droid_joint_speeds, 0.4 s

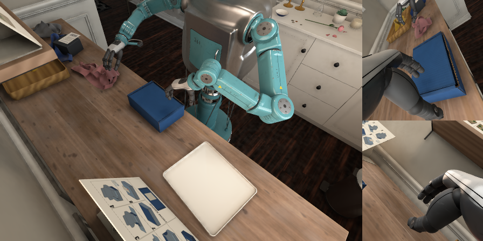R joints 7 64 -13 126 28 -23 34, 514 -263 943, 56 25 -79, 72 33 61, 42, tips 15 19 124, 21 75 125, 4 77 125. L joints 58 47 -45 125 77 -78 -4, 419 126 954, 0 -1 -100, -37 93 -1, 80, tips 15 1 125, 21 -94 125, 4 -94 126. Torso joints 268. Base. Camera 836 537 1575, -43 -42 -80, -72 69 3

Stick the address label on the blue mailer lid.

[-0.04, -0.01, 0.03, -0.03, -0.02, 0.07, 0.00, 0.60, 0.002, 0.001, -0.001, 0.000, 0.001, -0.001, 0.000, -0.001, -0.001, 0.00, 0.00, 0.00, 0.00, 0.00, 0.00, 0.00, 0.17, 0.000, 0.000, 0.000, 0.000, 0.000, 0.000, 0.000, 0.000, 0.000, 0.000, 0.000, 0.000, 0.000]
